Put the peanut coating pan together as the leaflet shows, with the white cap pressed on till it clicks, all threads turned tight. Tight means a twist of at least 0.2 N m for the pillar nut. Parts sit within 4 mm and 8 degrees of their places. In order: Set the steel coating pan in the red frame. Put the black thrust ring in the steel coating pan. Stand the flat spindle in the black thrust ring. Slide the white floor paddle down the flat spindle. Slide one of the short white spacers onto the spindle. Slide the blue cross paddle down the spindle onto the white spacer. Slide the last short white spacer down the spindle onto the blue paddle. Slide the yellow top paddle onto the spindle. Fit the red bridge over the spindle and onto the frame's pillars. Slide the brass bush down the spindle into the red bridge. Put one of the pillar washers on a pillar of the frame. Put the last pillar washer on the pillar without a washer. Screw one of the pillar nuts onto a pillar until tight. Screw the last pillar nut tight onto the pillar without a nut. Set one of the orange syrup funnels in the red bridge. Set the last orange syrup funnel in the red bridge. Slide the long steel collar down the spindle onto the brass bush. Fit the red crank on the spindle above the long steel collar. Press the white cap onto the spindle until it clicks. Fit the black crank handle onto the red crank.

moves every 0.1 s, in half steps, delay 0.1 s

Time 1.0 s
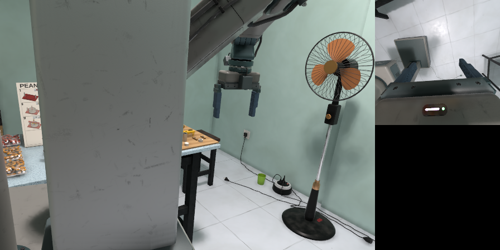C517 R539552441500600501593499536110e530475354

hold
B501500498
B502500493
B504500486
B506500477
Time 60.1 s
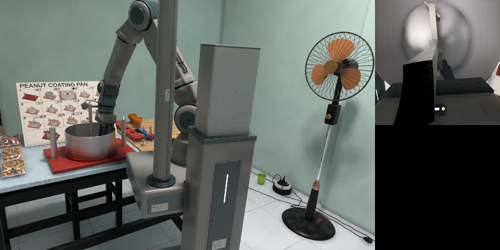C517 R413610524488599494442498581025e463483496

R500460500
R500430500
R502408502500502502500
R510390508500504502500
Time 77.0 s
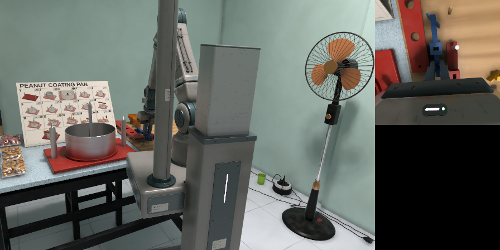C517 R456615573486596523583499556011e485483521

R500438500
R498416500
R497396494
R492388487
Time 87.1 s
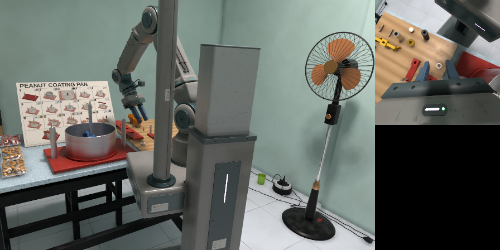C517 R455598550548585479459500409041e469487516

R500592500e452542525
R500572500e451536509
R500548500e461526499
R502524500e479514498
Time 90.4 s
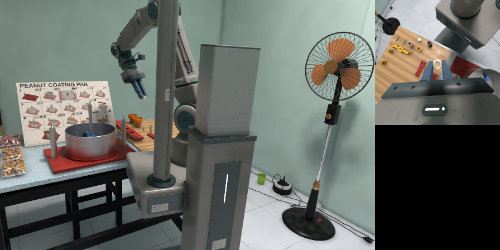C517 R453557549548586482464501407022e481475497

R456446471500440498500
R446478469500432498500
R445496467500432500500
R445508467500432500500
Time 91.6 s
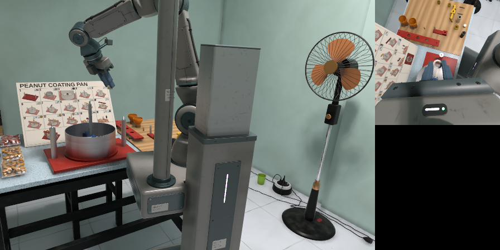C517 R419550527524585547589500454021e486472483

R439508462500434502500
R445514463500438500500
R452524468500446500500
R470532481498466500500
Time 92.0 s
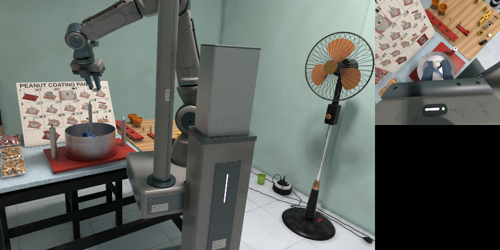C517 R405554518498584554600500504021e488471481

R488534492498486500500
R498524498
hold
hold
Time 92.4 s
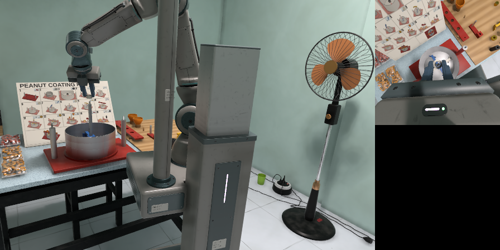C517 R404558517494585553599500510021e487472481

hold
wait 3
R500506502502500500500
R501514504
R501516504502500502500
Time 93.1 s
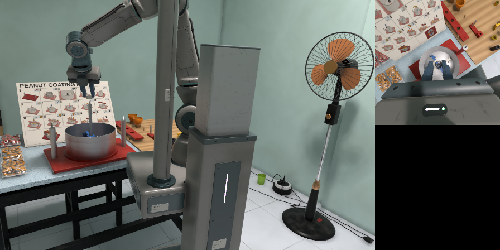C517 R404559517494584554599500510021e486472481

R501516504502500502500
R500514502
R500512500
R502512500
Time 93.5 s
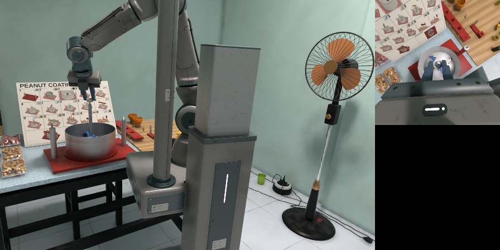C517 R404563518494583555600501510021e485472481

R502512500
R500512500
R500510500
R500506500
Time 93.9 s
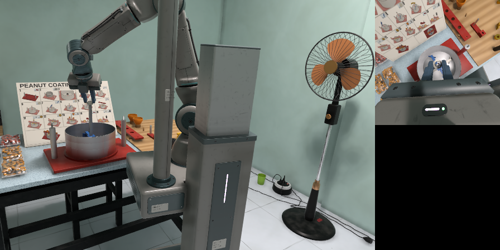C517 R404565518494584555600501510021e483473482

hold
hold
R500514500
R500532500
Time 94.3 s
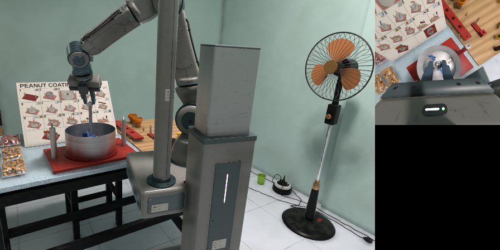C517 R404566518494584555599501510021e483473482

R500556500
R500574500
R500582500
R500584500
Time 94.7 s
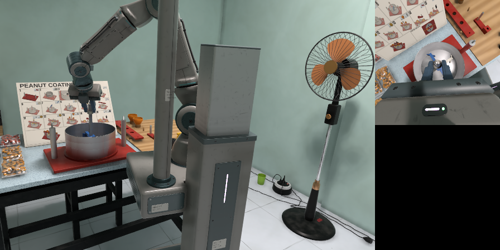C517 R404579518494584555600500510021e474476483

R500582500
R502574500
R502554500
R502534500
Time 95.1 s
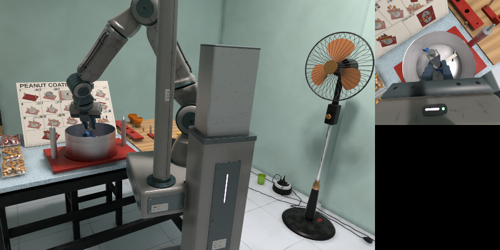C517 R404596518494584555600500510021e464481484

R500518500
R500506500
hold
hold
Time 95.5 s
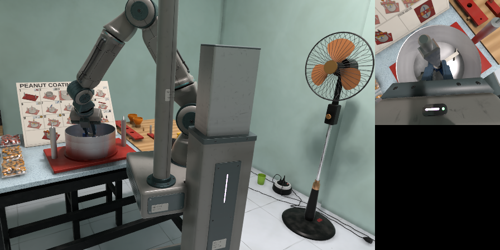C517 R404599518494583555599501510021e463481483

hold
R500500502500500500516
hold
hold
R500500500
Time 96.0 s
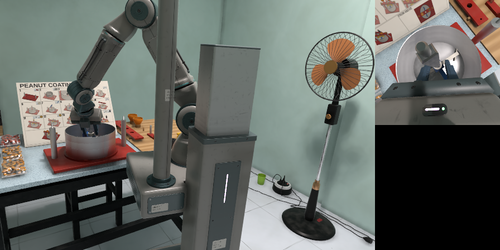C517 R404599518494583555599501510037e463481483

hold
hold
R500484490
R502468479
R503446471
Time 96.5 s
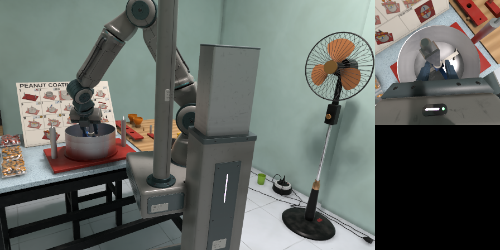C517 R404595516494583555599501510037e465480483

R502428467
R501404473
R502388486
R501378496
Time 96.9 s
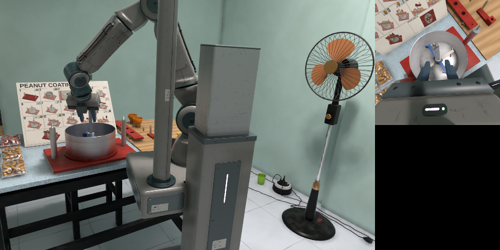C517 R404573510493583555599501510037e478474480

R502374502
R513376514500506498500
R528390530500512498500
R553436558500520500500
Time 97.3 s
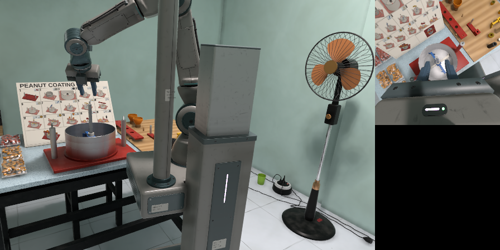C517 R407550513496584555600501506037e492470479

R575488580498526500503
R583530591498530500500
R583552589498530500500
R582560585500530500500
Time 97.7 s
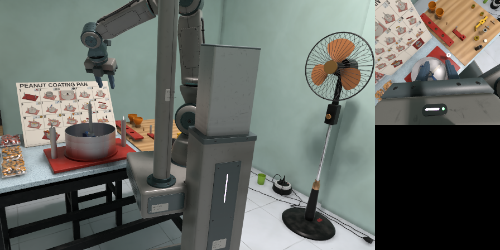C517 R424553531507585553599501486040e498469481

R582560583500530500500
R583560579498528500500
R586560576498528500500
R590558574498528500500
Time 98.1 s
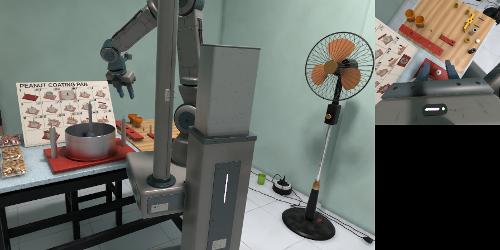C517 R444568551519585549593501463040e497470484

R590558572498528500503
R593558569498528500500
R597558566500528500500
R598558562500528502500
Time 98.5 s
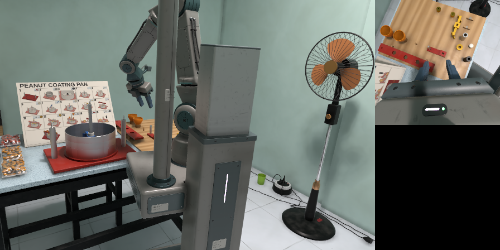C517 R462579565527586543584501446043e492471492

R600556560498526502500
R601556557498526500500
R601556557500526500503
R601556555500528502500
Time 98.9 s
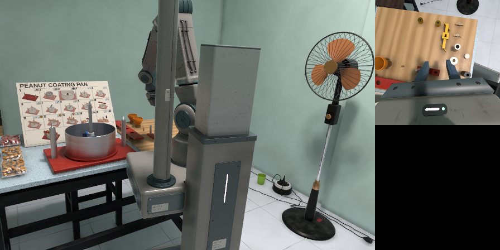C517 R483592578534587536572500431046e487475503

R599556556500528502500
R588558550500524502500
R572558540500518500500
R545550523500510500500
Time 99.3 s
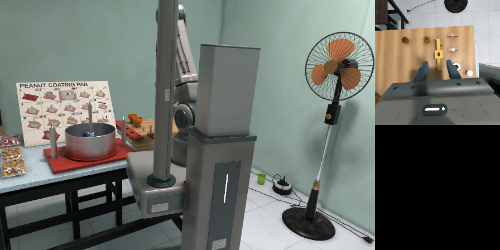C517 R502604588539587529558501419046e482483519

R518540511500504500500
R502522502
hold
hold
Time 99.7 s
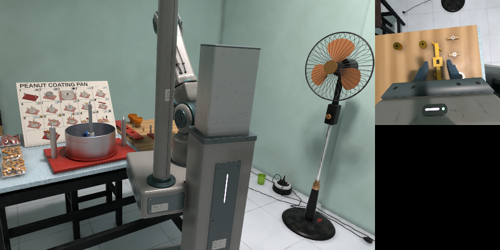C517 R505610590540587528557501418046e480486524

R500500500
R500502500
R500514500
R500528498
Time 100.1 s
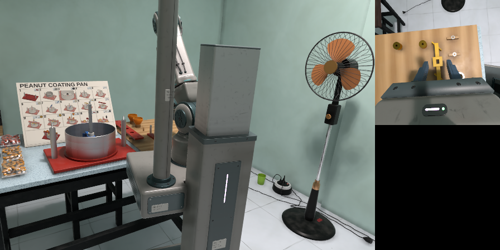C517 R505611590540587528557501418046e479487524

R500536500
R500532500
R500518500
R500506500
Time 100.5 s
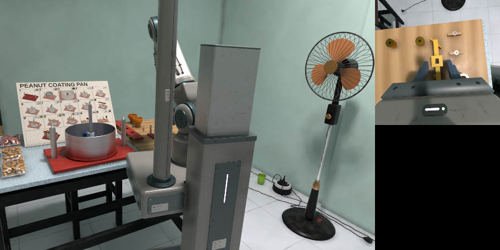C517 R505617590540587528557501418046e474491528

hold
R500500500500500500460
R500500500500500500460
R500500500500500500460
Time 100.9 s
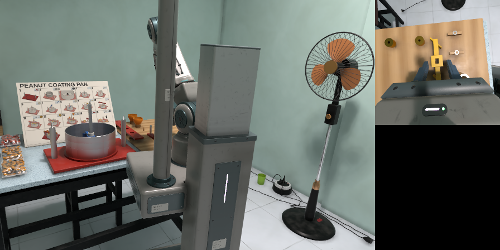C517 R505617590540587528557501418027e474491528

R500500500500500500490
R500500500500500500490
R500500500500500500490
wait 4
R500482500
R498462498
R486440490
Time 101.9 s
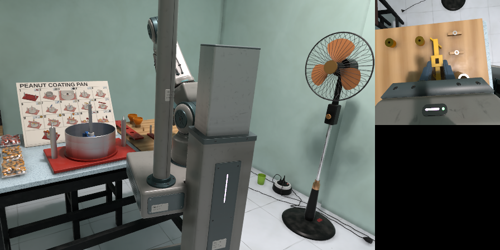C517 R504615590540587529557501418027e477489525

R468428479
R438430460
R415440442
R403448436
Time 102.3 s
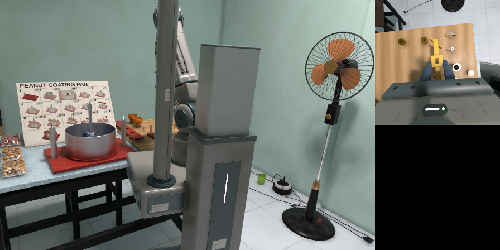C517 R495601583540587529557501418027e482479511

R403448434
R403448434
R403448434
R403448434498498500500
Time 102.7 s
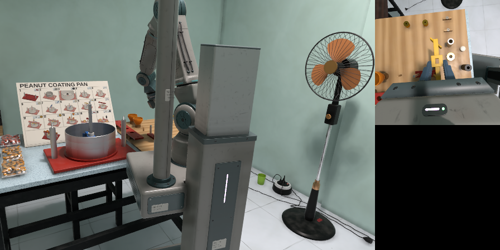C517 R472588567539587529557501418027e484475499

R405448431
R406446429500500500500
R408446429
R410446426
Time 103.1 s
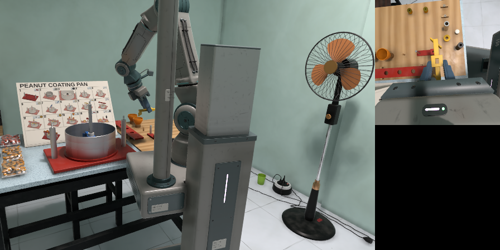C517 R454578553539588529558501418027e485473491

R412448424
R413446422
R415446422
R417446419500498500500
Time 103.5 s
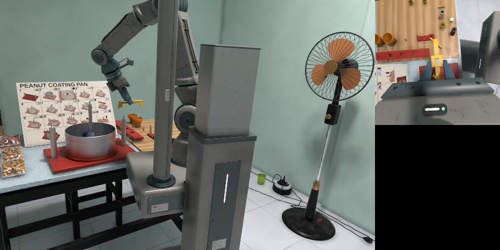C517 R435566536539588529557501418027e483473487

R417446419
R419446419
R421454420
R431486429
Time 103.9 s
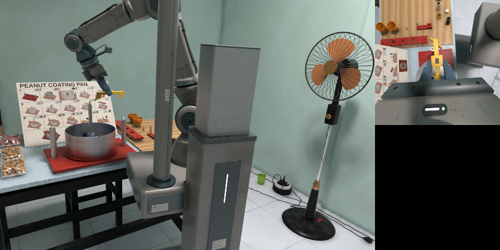C517 R416553516538588529558501419027e476475484

R444518445
R466538469
R488538488
R500524500
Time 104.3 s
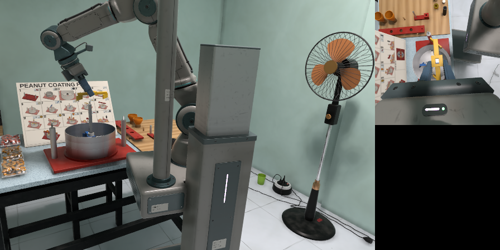C517 R408558508539588529558501419027e468479483

hold
hold
hold
hold
hold
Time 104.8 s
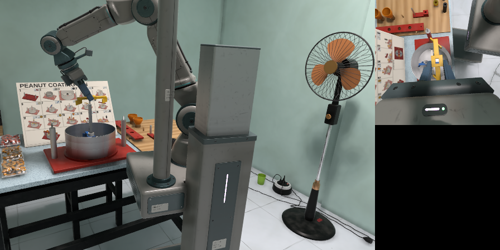C517 R408560508538588529558501419027e468479483

hold
R495502509
R489504518
R483506529500502500500
R478508536500504500500
R483512529
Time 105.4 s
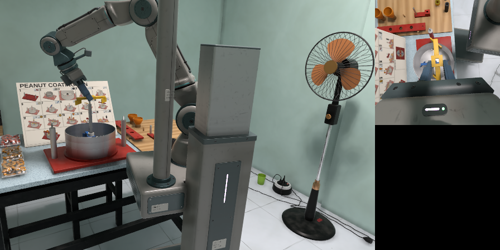C517 R405561513539588528557501418027e464481485

R489514518
R495512507500500500500
R498512502
R500512500
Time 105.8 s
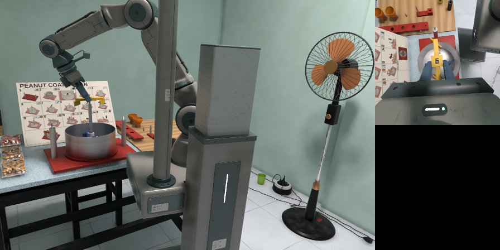C517 R403564517539588528556501417027e461483486

R500512500
R500512500
R500512500
R502512500
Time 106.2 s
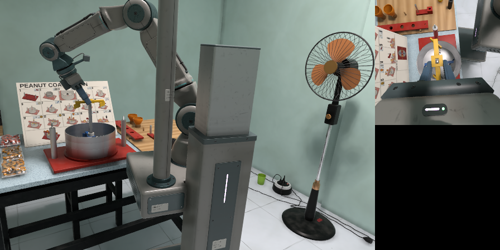C517 R403567517539588528556501417027e460483486

R500510500
R500506500
hold
hold
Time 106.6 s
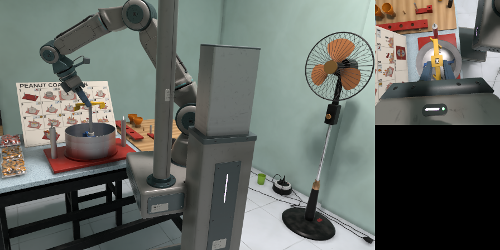C517 R403568517539588528556501417027e460483486

hold
R500514500
R500530500
R500550500
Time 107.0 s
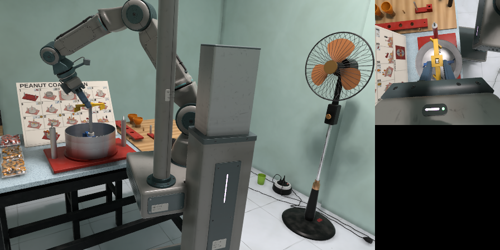C517 R403572517539588528557501418027e459484487

R500566500500498500500
R500576500
R500578500500498500500
R500574500500498502500
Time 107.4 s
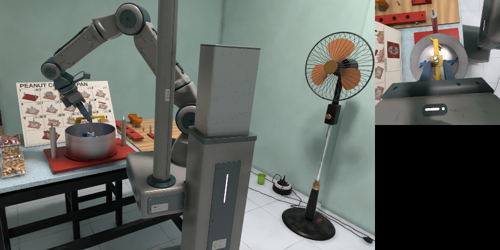C517 R403587516539587528557500418027e452488487

R500566500
R500548500
R502530500
R502514500
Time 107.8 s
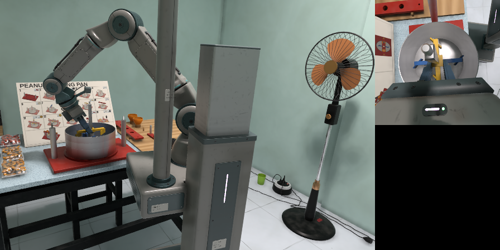C517 R403598516539588529558501419027e448492488

hold
hold
R500500500500498500514
hold
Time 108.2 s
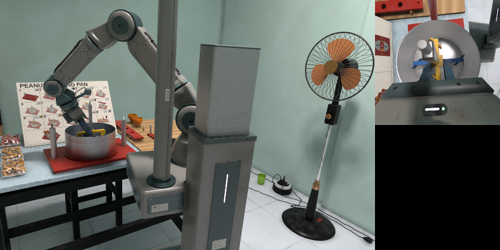C517 R403599516538588529559501419042e448492488

R500500500500500500500
R500500500
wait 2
R493486495
R486468488
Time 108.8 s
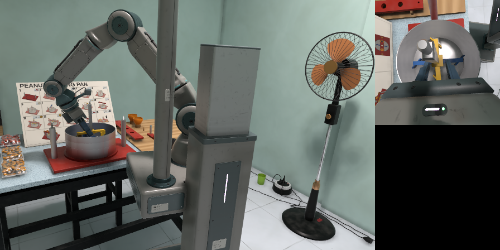C517 R402598516538588529558501419041e448492488

R476446482
R472430481
R477408486
R489388494
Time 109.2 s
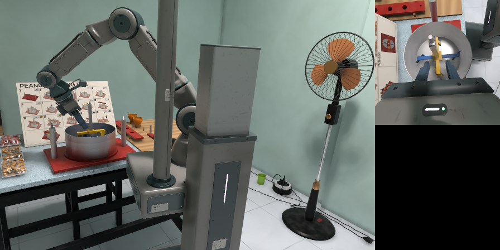C517 R397586513538588529558501419041e451489485

R498378500500498500500
R504380511500494500503
R518410544496476503500
R532450580495458505504
